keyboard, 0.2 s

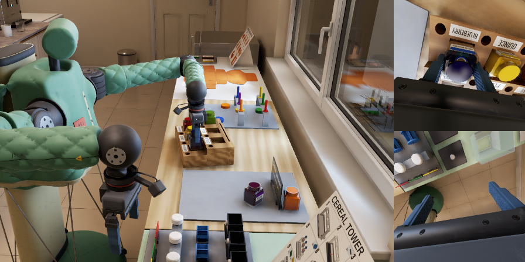R -148 569 685, 0 100 0, -17 0 -99, 110. L 8 745 1519, 0 100 0, -17 0 99, 56. Base. Camera 860, 1 43 90, 100 -2 0

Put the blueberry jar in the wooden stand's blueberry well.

L> a1 f2 x12
